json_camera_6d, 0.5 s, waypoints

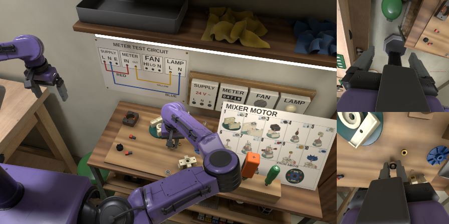R 18 143 1082, -1 67 74, 100 -1 2, 21. L -440 -63 933, 0 67 74, 99 12 -10, 94. Base. Camera 947, 0 -67 -74
{"right": {"position": [0.018, 0.143, 1.082], "rotation": [-0.025, -0.743, 0.668, 1.000, -0.014, 0.022], "gripper": 0.021}, "left": {"position": [-0.440, -0.063, 0.933], "rotation": [0.156, -0.735, 0.660, 0.988, 0.119, -0.101], "gripper": 0.094}, "base": [0.000, 0.000, 0.000]}

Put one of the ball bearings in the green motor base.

{"right": {"position": [-0.034, 0.045, 1.128], "rotation": [-0.498, -0.646, 0.579, 0.867, -0.370, 0.333], "gripper": 0.000}, "left": {"position": [-0.440, -0.064, 0.933], "rotation": [0.157, -0.735, 0.660, 0.988, 0.119, -0.102], "gripper": 0.094}, "base": [0.000, 0.000, 0.000]}
